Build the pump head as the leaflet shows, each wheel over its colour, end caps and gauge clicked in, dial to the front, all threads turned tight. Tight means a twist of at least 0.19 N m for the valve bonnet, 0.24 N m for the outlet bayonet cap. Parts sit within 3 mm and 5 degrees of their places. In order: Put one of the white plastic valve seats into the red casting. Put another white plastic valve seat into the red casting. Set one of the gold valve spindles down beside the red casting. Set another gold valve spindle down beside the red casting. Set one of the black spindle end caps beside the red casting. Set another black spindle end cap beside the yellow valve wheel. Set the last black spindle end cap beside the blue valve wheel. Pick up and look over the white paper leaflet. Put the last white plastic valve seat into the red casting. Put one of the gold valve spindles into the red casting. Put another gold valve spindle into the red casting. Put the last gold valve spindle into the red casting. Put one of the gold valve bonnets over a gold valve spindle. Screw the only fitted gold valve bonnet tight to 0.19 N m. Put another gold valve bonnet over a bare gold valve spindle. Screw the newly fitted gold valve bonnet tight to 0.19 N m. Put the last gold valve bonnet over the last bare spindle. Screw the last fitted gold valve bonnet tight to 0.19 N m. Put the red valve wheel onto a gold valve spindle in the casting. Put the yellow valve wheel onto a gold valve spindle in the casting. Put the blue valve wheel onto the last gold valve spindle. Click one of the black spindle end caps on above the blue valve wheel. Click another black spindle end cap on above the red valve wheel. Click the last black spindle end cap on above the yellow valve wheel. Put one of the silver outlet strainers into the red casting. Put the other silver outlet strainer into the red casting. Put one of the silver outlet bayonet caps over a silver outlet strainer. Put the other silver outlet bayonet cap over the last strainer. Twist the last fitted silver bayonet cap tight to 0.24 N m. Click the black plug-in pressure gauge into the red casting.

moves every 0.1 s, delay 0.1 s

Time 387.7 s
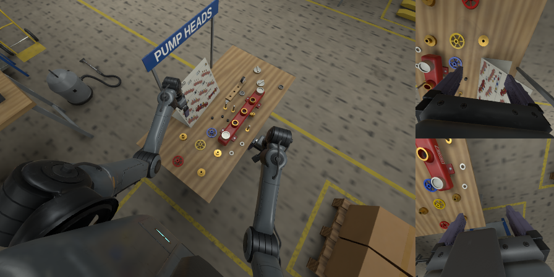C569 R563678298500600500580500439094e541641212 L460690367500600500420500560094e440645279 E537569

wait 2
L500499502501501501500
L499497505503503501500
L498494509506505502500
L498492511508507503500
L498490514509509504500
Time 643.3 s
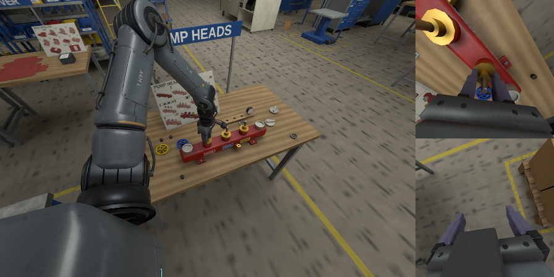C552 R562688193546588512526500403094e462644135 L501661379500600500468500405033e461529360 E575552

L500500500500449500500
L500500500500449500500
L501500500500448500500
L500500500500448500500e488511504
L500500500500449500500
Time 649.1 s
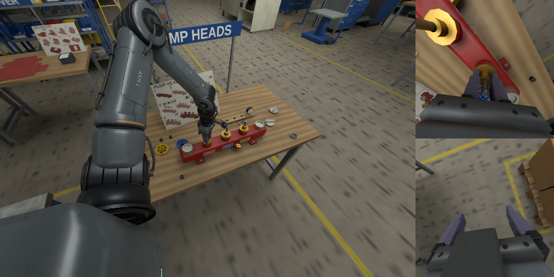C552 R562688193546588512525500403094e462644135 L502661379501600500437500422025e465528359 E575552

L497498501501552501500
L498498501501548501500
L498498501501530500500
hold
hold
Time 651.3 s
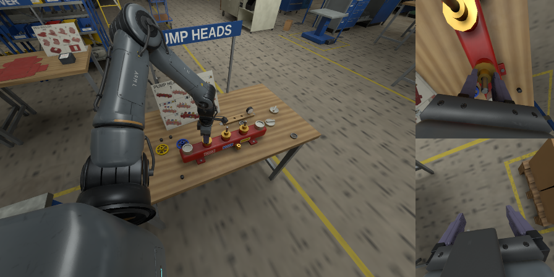C552 R562687193546588512526500403094e462644135 L501661379500600500506500400033e456533362 E575552

L500500500500449500500
L500500500500448500500
L500500500500448500500
L500500500500448500500
L500500500500449500500e492510503
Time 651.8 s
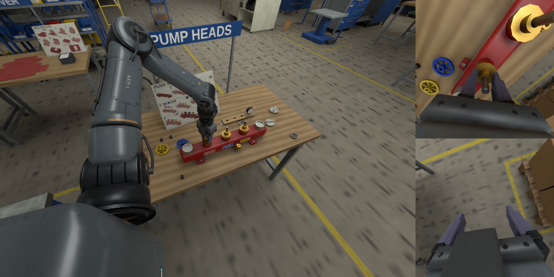C552 R562687193546588512526500403094e462644135 L501661379501600500586499450033e448540365 E575552

L500500500500449501500
L500500500500449501500
L500500500500448500500
L499500500500448500500
L500500500500449500500
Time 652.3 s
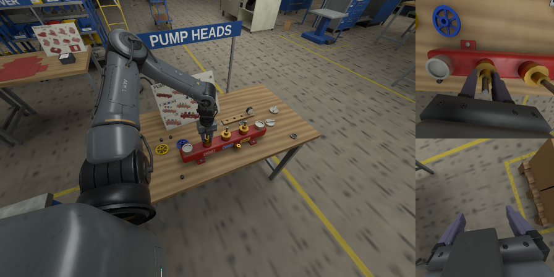C552 R562688193546588512526500403094e462644135 L501661379500600500590500544033e443546366 E575552

L501500500500449500500
L500500500500448500500
L500500500500448500500
L500500500500449500500
L500500500500460500500
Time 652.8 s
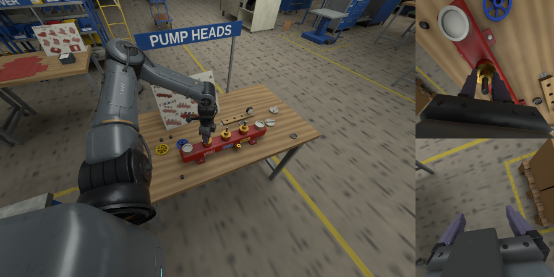C552 R562688193546588512525500403094e462644135 L501661379500600500514500599033e440552367 E575552

L500500500500481500500
hold
hold
L500500500500500500480
hold
hold
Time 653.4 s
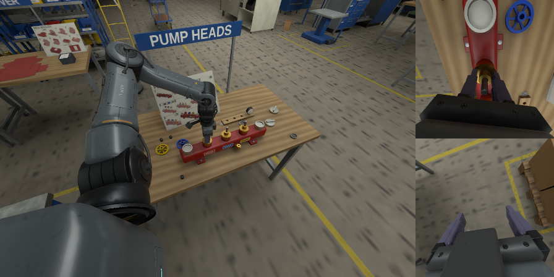C552 R562688193546588512525500403094e462644135 L501661379500600500487500599033e439552367 E575552

hold
hold
hold
L500500499500504500500
L500500499500522500500e503494499
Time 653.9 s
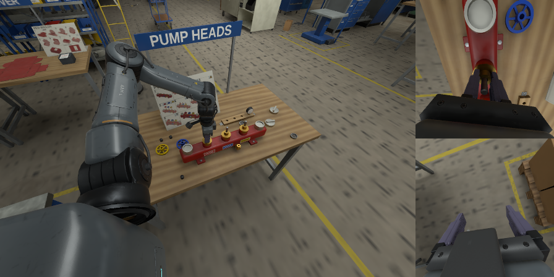C552 R562688193546588512526500403094e462644135 L501661380500600500489500599025e439552367 E575552

L500500499500541500500
L500500499500549500500
L500500499500551500500
L500500499500552500500
L500500499500552500500
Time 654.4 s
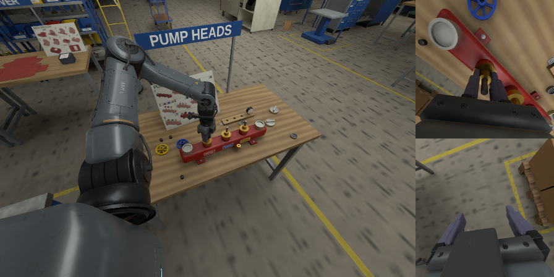C552 R562687193546588512525500403094e462644135 L501661380500600500570500572025e442548366 E575552

L500500498500551500500e509487498
L499500498500551500500
L499500498500552500500
L499500498500552500500
L499500498501552500500
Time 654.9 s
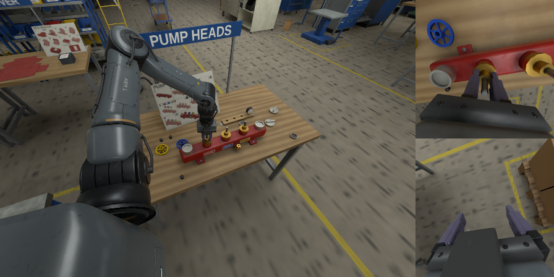C552 R562688193546588512525500403094e462644134 L501661380500600500598500483025e447542365 E575552

L499500498501552500500
L498500498500551501500
L498499498500551501500e515485495
L498499498500552501500
L498499499500552501500
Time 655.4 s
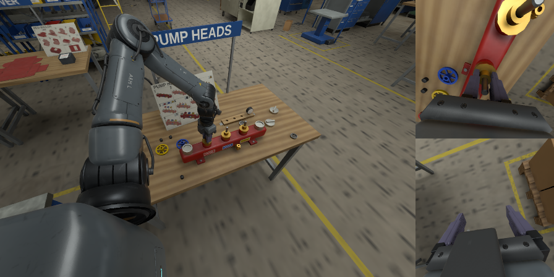C552 R562688193546588512525500403094e462644134 L502661380501600500541500409025e453535363 E575552

L498499499500552501500
L499499499500548501500
L500499499500530500500
L500499499
L500499499500502500500
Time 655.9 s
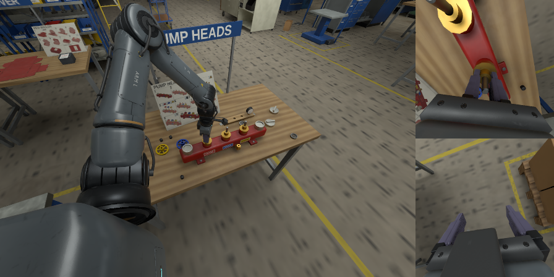C552 R562688193546588512525500403094e462644134 L501661380500600500477500403024e459531361 E575552

hold
L500499499500503500500
L500499499500514500500
L500499499500525500500e511492495
L501499499500520500500
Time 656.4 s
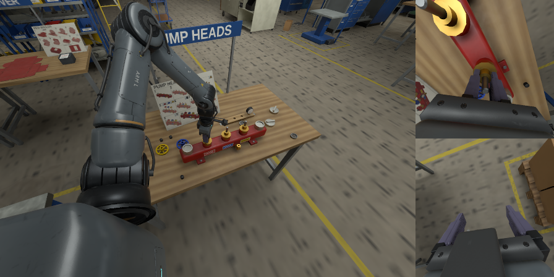C552 R562688193546588512525500403094e462644135 L501661380500600500460500408025e461530360 E575552

hold
hold
L500499499500502500513
hold
hold
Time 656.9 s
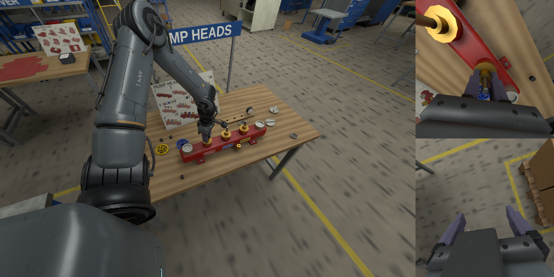C552 R562687193546588512525500403094e462644135 L501661380500600500454500411025e462529360 E575552

hold
hold
L501500500
L501498500
L500490500
L499479500500499500500
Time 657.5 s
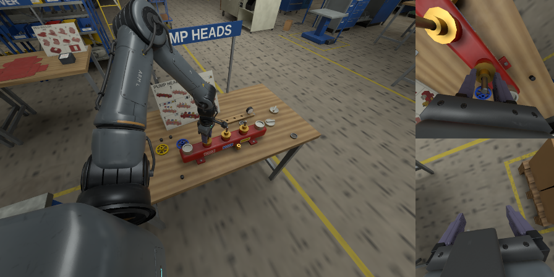C552 R562687193546588512525500403094e462644135 L501660379500600500453500412038e461527359 E575552

L497469500500495500500
L494462500501491502500
L484458500501488503500e478474481
L472459500501486503500e465479482
L460469499501485503500e456488485
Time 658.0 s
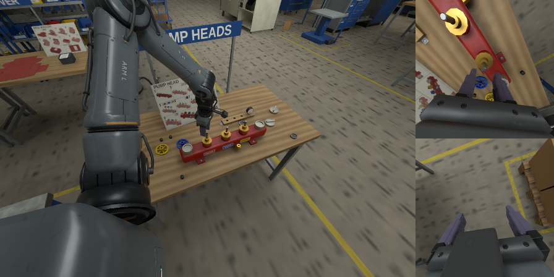C552 R562687193546588512526500403094e462644135 L496640379497600501467500406038e450514350 E575552

L452480498500485503500e454495487
L447491498500485504500e459499487
L446498499500485504500e463502488
L446505498500486504500e467505490
L446509498500486504500e475502490
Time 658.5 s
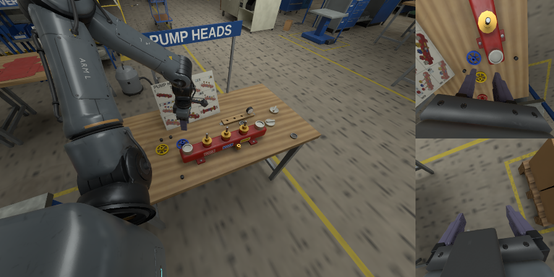C552 R562688193546588512526500403094e462644135 L469633379491600501495500400038e427514343 E575552

L447513498500485503500
L448515498500485503500
L448516498499485504500
L449518499499485504500
L451521498499485503500
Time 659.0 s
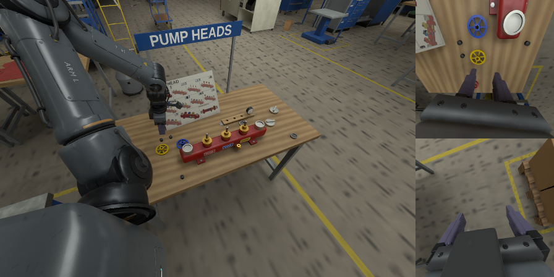C552 R562688193546588512526500403094e462644135 L439641378485599496523500403038e420516340 E575552

L451522498499486503500
L451523498499486503500e496511507
L452524498499485503500
L453526497499485503500
L455528497499486503500
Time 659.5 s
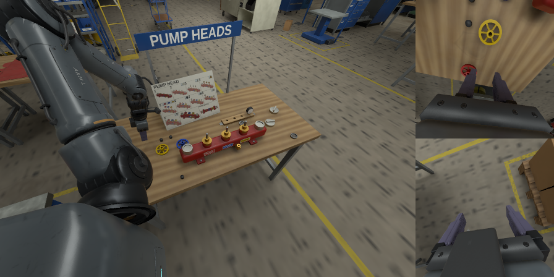C552 R562688193546588512526500403094e462644135 L412654377482598489550499413038e416523344 E575552

L456529498498486503500
L457530498498485503500
L459533498498485503500
L462535498499486503500
L473532498499489502500e494533511
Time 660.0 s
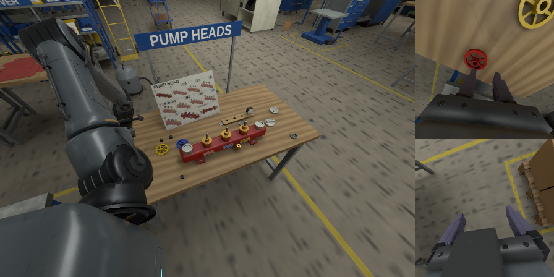C552 R562688193546588512526500403094e462644135 L389672376481596480572500431038e413540353 E575552

L485525499499491501500
L494514500
L498505500
hold
hold
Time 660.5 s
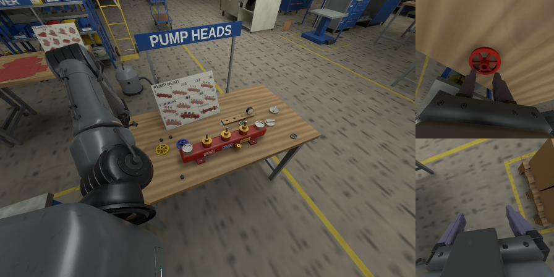C552 R562688193546588512525500403094e462644135 L382681376482596477579500439038e412548355 E575552

L500507501
L499514502
L500516502
L500513501
L500508500
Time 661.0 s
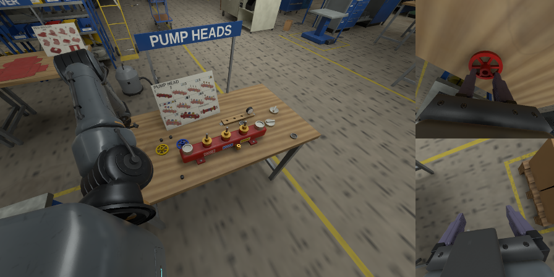C552 R562688193546588512525500403094e462644135 L382687376482596477579500438038e414554357 E575552

hold
hold
hold
L501500500500500500473
hold
L500500500
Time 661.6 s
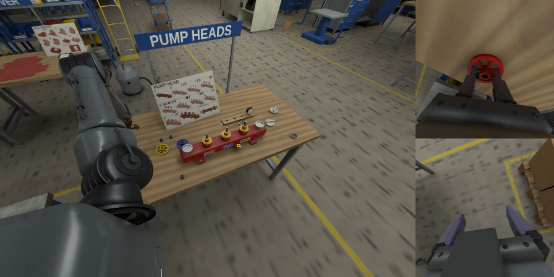C552 R562688193546588512525500403094e462644135 L382688376482596477579500438038e414554358 E575552

hold
hold
hold
L500494500
L500484500500499500500
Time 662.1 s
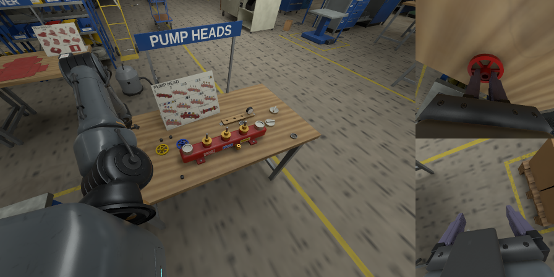C552 R562688193546588512525500403094e462644135 L382688376482596477579500438022e414553357 E575552

L504473500500496500500
L513465500500492500500
L523462500499488500500e494471485
L533463500499486500500
L541467500500485500500
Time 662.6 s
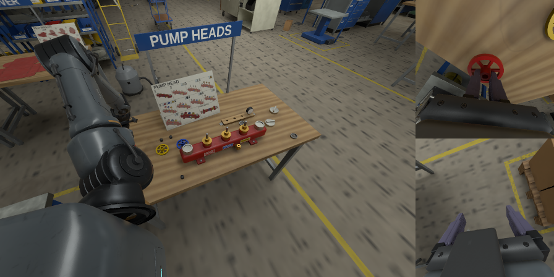C552 R562688193546588512525500403094e462645135 L390671376485596475587500450022e411539350 E575552

L545470501500485500500
L547473501499485499500
L548476501499485499500
L549478501500485500500e497494494
L550479501500485500500e496498495
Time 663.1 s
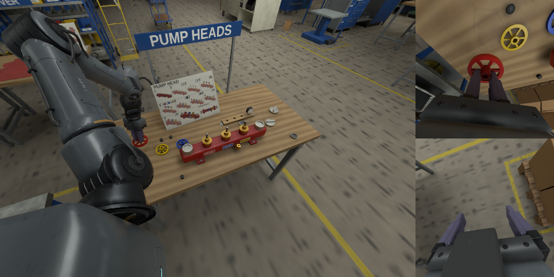C552 R562688193546588512525500403094e462644134 L415655376493596472597500477022e411530345 E575552

L550481501499485500500
L551482501499485499500
L552483501500485499500
L552484502500485500500
L552486501500485500500
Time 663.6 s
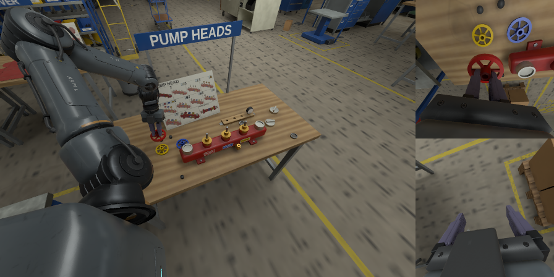C552 R562687193546588512525500403094e462644134 L443645377502596471600500505022e411531346 E575552

L553487502500485500500
L553488502500485500500
L553489501500486499500
L553491501500486499500e509520516
L553493502500485500500
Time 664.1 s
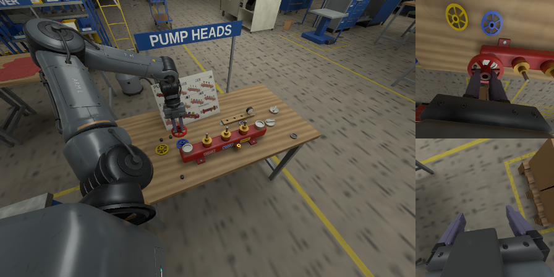C552 R562687193546588512525500403094e462644134 L472638377510596473594500533022e415539353 E575552

L554495502500485500500
L554500503500485500500
L546506502500487499500
L531513501500489499500
L517514501500493500500
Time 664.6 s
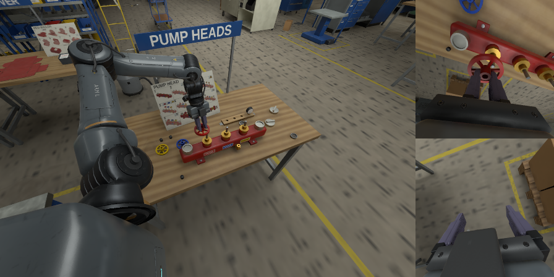C552 R562688193546588512525500403094e462644134 L500638378517596476582500557022e425551362 E575552

L507507501500497500500
L502501500
hold
L499500500
hold
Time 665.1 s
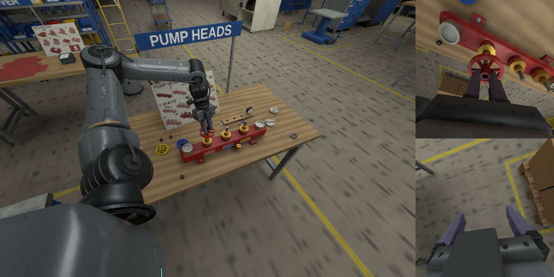C552 R562688193546588512525500403094e462644135 L503641378518596477580500560022e426552363 E575552

hold
L499500501
hold
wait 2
L500504500
L500509500
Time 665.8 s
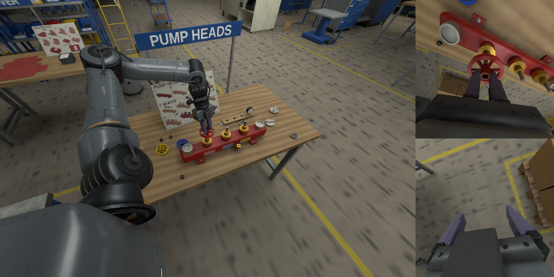C552 R562688193546588512525500403094e462644135 L502641378518596477580500560022e426552363 E575552

L500512500
L500513501
L500516501
L500519500
L500516500
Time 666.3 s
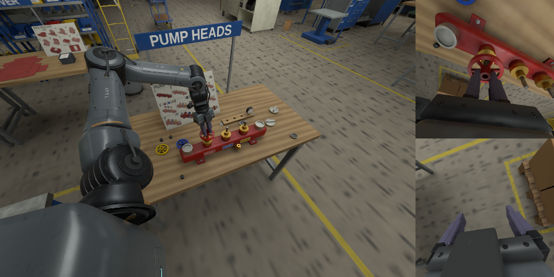C552 R562688193546588512525500403094e462644135 L502649378518596476580500560022e428555364 E575552

L500510500
L500504501
hold
hold
hold
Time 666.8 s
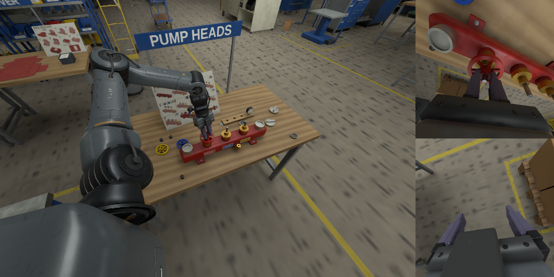C552 R562688193546588512525500403094e462644135 L502653379518596477580500560022e429555365 E575552

L500500500500500500516
hold
hold
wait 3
L500494500
L499485500501499501500
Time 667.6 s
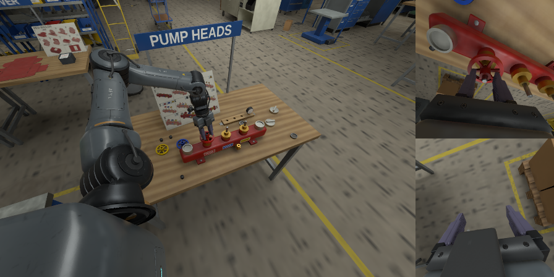C552 R562688193546588512525500403094e462644135 L502652378518596477580500560038e428555365 E575552

L492480501502495502500
L479482503504490504500
L466491503505486505500
L460502503506485506500
L457510504506484507500e480486485
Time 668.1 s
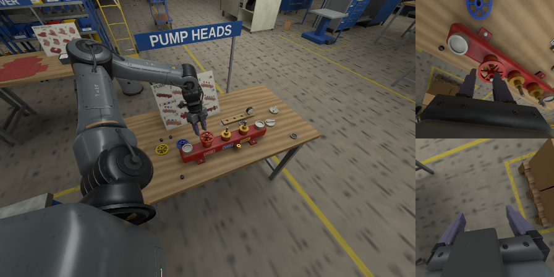C552 R562688193546588512526500403094e462644135 L489646380514598488566500575038e419545358 E575552

L458514504506484507500e485491488
L458516504505484508500e488492490
L458518503504484508500
L459519503504485508500
L459520503504485509500
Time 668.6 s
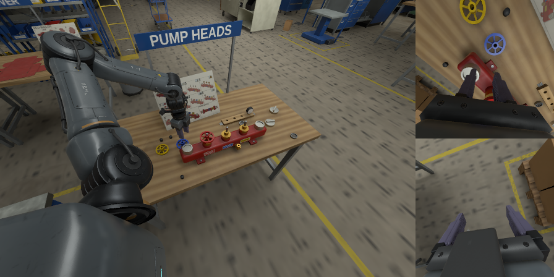C552 R562688193546588512526500403094e462644135 L466655382501600499541500591038e413541353 E575552

L460521503503484509500
L461521502503484509500
L461522502502484509500
L462524501501484509500
L463525501501485509500
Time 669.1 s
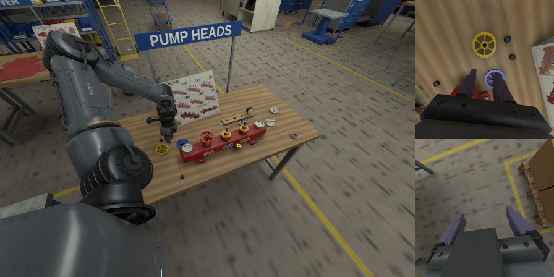C552 R562688193546588512526500403094e462644135 L444668384484599502511500599038e415543355 E575552

L464526501501485509500
L470526500500486508500
L479523500500489507500
L489516500500493505500
L496507500500497502500
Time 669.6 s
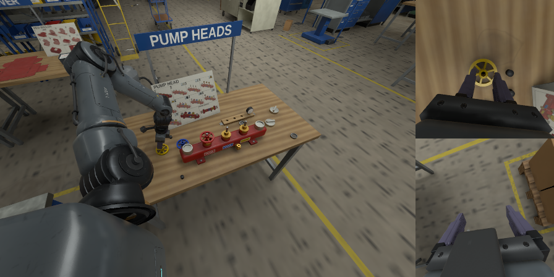C552 R562688193546588512525500403094e462644135 L431680384471596497489500599038e420551360 E575552

L499501500500499500500
hold
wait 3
L501500500
hold
hold
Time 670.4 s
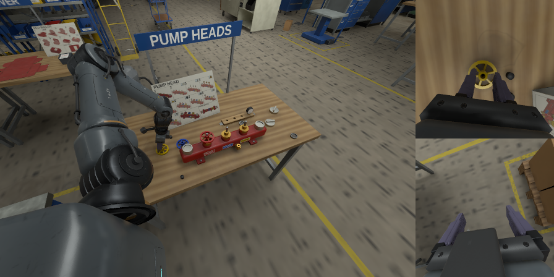C552 R562688193546588512525500403094e462644135 L430681384471596497488500599038e421551360 E575552

hold
L500508499
L500515498
L500516498
L500513499
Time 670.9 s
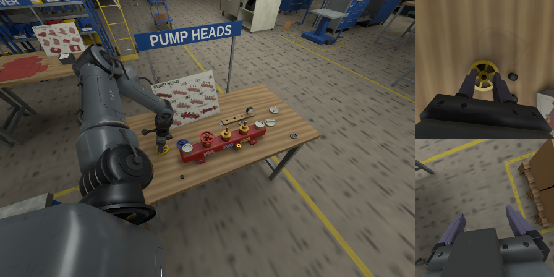C552 R562688193546588512525500403094e462644135 L431686383471596497488500599038e423554362 E575552

L500508500
hold
L500500500
hold
hold
hold
L500500500500500500473
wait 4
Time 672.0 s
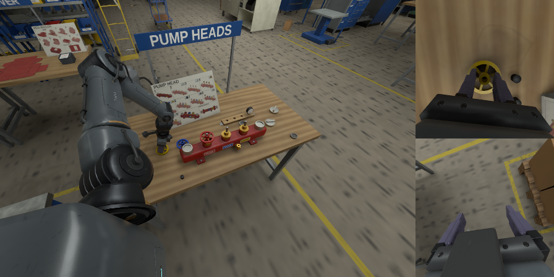C552 R562688193546588512525500403094e462644135 L430688383471596497488500599038e423555363 E575552

hold
hold
hold
L500494500
L500485500e490492494
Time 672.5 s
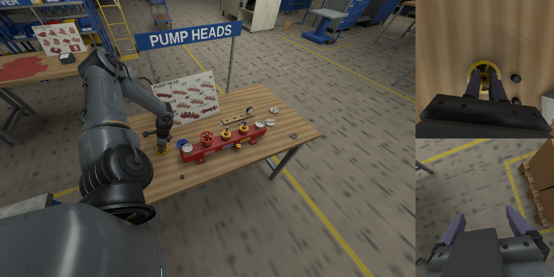C552 R562688193546588512525500403094e462644135 L430687383471596497488500599023e423555362 E575552

L504475502500504500500
L510467503500510500500
L519463504500514500500
L528464506500517500500
L535467507500518501500
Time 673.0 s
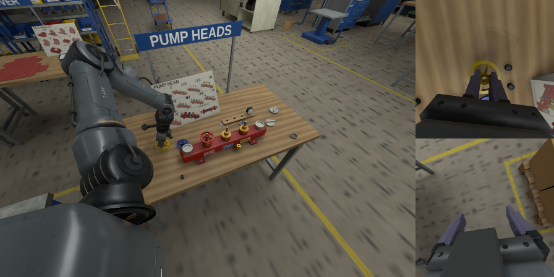C552 R562688193546588512525500403094e462644135 L437671385471596502504499600023e418547358 E575552

L539471507499518501500
L541473507499517500500
L542475508500517500500
L543477509501518500500e515503508
L544478508500518500500e522498509
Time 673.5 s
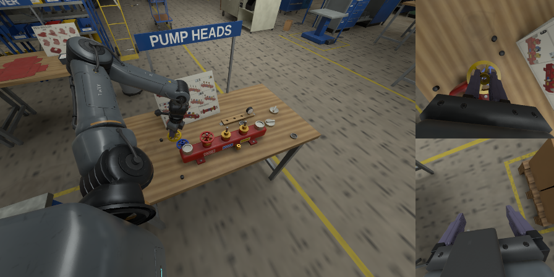C552 R562688193546588512525500403094e462644134 L459656388473596511537500593023e423547361 E575552

L545479508500518500500e526496509
L546481508500518500500e525496508
L546481508500517500500e527498508
L547482508500517500500e527497507
L547483509500517499500e530493505
